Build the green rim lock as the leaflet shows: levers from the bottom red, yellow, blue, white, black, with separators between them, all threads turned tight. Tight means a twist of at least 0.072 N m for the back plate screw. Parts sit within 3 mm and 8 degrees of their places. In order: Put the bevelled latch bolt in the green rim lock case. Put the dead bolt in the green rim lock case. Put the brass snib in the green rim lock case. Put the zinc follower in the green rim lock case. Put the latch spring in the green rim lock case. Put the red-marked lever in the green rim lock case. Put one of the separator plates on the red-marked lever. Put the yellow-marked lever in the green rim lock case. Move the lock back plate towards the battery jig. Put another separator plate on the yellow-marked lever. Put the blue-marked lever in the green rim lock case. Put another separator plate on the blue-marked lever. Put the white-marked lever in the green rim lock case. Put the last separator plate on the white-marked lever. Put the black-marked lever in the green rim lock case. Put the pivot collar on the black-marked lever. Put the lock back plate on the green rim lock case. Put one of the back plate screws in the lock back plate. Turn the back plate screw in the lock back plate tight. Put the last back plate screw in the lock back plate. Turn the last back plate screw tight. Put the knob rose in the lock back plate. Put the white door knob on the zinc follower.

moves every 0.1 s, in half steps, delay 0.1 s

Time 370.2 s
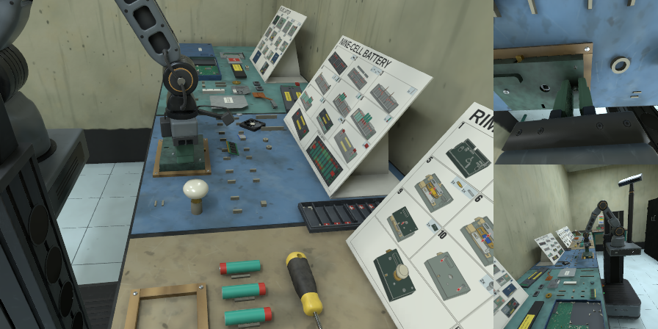C531 R471599420500600500538500407013e426479408

R500500500500396500500
R500500500500396500500
R500500500500398500500
R500500500500398500500
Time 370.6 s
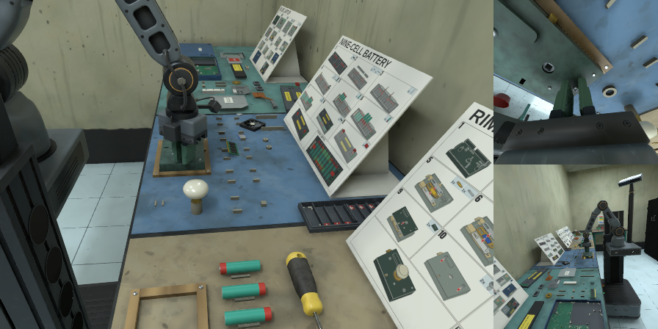C531 R471599420499600500593500463013e426479409

R500500500500398500500
R500500500500398500500
R500500500500396500500
R500498500500396500500
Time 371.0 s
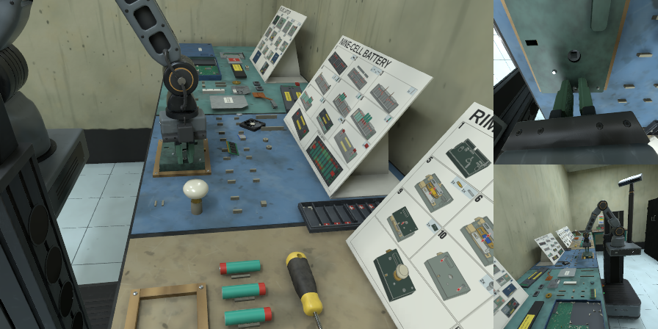C531 R471599420500600499592501540013e426479409

R500498500500420500500
R498500501502462499500
hold
R500500500
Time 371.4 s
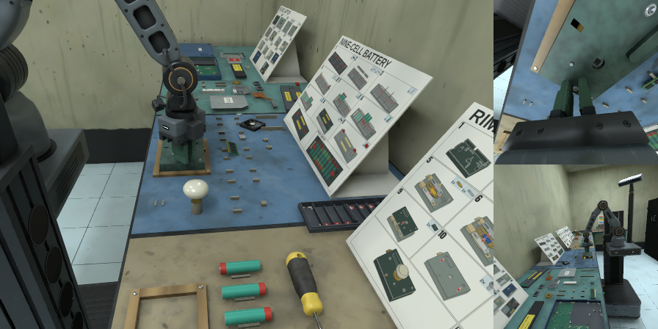C531 R471599420500600500556500583013e426479409

R500500500500502500487
hold
R500500500
hold
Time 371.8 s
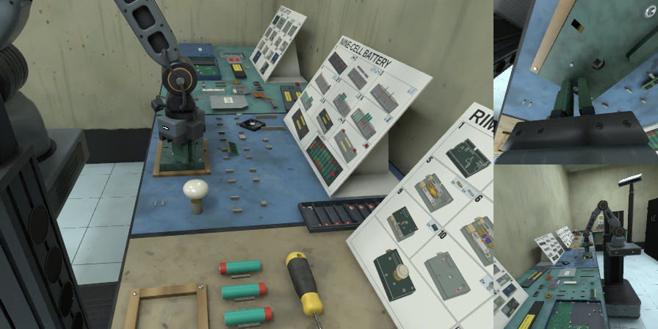C531 R471599420500600500556500583009e426479409

hold
hold
R500500500500524500500
R500500500500566500500
R500500500500592500500
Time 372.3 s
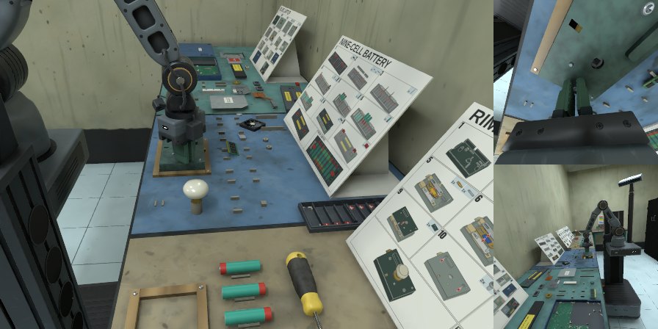C531 R471599420500600500563500578008e425479408

R500500500498602501500
R500500500498604501500
R500500500500602500500
R500500500500604500500
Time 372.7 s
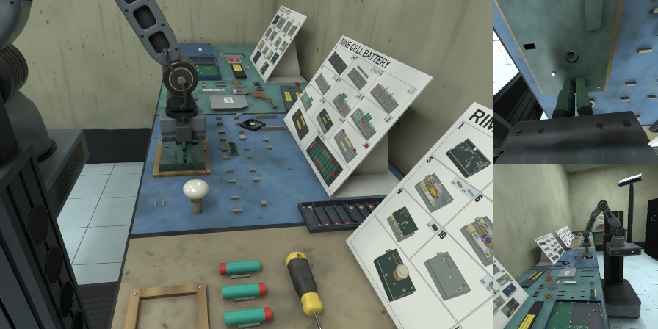C531 R471599420500600499599500514008e426479409

R500500500500604500500
R500500500500604500500
R500500500500604500500
R500500500500604500500
